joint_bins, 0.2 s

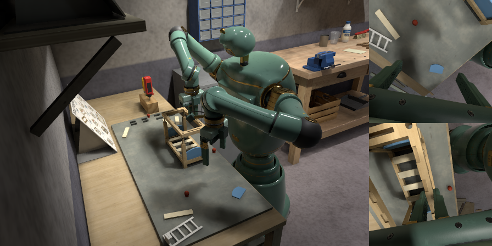R joints 151 9 -115 111 -69 75 150, 395 0 188, 0 1 -100, -100 0 0, 13. L joints 118 64 -83 113 -125 132 -57, 462 309 200, 0 0 -100, -87 -49 0, 108. Torso joints 209. Base. Camera 852 991 763, -33 -81 -48, -91 41 -7

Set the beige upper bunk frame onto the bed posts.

127 127 127 130 126 125 132 0 128 128 128 128 128 128 128 250 128 128 128 128
